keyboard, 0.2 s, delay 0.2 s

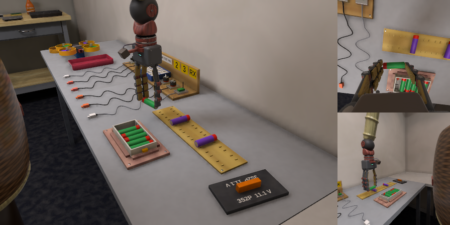R -74 372 814, 0 100 0, 64 0 -77, 69. Camera 463, -1 47 88, 100 3 0

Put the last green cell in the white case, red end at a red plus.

> a11 r1 s12 e17 x6
